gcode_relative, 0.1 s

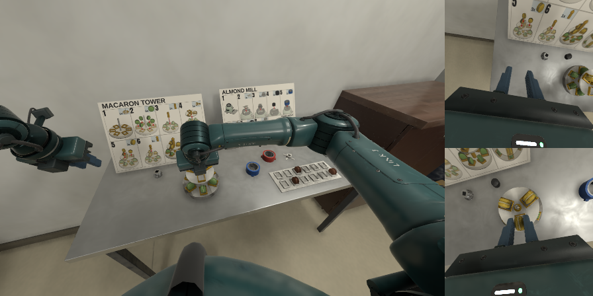R 466 5 129, 43 3 -90, 8 -100 1, 20. L 477 317 194, 47 -1 -88, 0 -100 1, 30. Base. Camera 114 -14 503, 76 -13 -63, -17 -99 0

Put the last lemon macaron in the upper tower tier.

T1 G91 G1 X0.4 Y-0.5 Z-3.1 A0.0 B0.0 C0.0 S18.9
